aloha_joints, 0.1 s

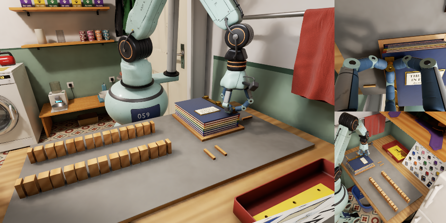R joints -29 24 111 -7 37 160, 384 220 74, 0 0 -100, -58 -81 0, 14, tips 0 -16 131, 13 7 132, -13 7 131. Torso joints 257. Base. Camera 884 -243 363, -84 36 -40, 41 91 -4
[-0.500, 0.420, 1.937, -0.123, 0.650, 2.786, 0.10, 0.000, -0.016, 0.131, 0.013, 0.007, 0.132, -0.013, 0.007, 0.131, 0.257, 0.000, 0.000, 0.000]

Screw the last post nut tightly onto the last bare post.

[-0.501, 0.420, 1.937, -0.124, 0.650, 2.893, 0.00, 0.000, -0.010, 0.127, 0.005, 0.002, 0.126, -0.005, 0.002, 0.126, 0.257, 0.000, 0.000, 0.000]
